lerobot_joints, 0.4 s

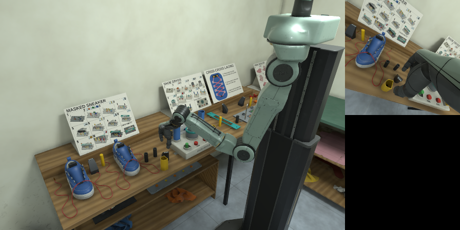R joints 58 7 113 -20 -89 37, 306 -468 194, 7 0 -100, -17 -99 -1, 38, tips 20 17 149, 20 95 150, 8 52 89, -13 48 80. Torso joints 772. Base. Camera 937 423 952, -54 -70 -47, -79 62 -1
{"j1.pos": 58.4, "j2.pos": 6.8, "j3.pos": 112.9, "j4.pos": -20.4, "j5.pos": -88.5, "j6.pos": 37.4, "grip.pos": 33, "thumb_x.pos": 19.7, "thumb_y.pos": 16.6, "thumb_z.pos": 148.8, "index_x.pos": 19.8, "index_y.pos": 95.3, "index_z.pos": 150.0, "middle_x.pos": 8.2, "middle_y.pos": 52.5, "middle_z.pos": 89.3, "ring_x.pos": -13.5, "ring_y.pos": 48.5, "ring_z.pos": 79.8, "t1.pos": 771.9, "forward.pos": 0.0, "left.pos": 0.0, "turn_left.pos": 0.0}

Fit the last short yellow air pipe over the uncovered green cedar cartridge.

{"j1.pos": 59.4, "j2.pos": 5.0, "j3.pos": 103.6, "j4.pos": -18.3, "j5.pos": -76.2, "j6.pos": 29.9, "grip.pos": 33, "thumb_x.pos": 20.0, "thumb_y.pos": 17.0, "thumb_z.pos": 148.9, "index_x.pos": 19.8, "index_y.pos": 95.5, "index_z.pos": 150.0, "middle_x.pos": 7.8, "middle_y.pos": 52.4, "middle_z.pos": 88.9, "ring_x.pos": -13.5, "ring_y.pos": 48.5, "ring_z.pos": 79.9, "t1.pos": 772.0, "forward.pos": 0.0, "left.pos": 0.0, "turn_left.pos": 0.0}
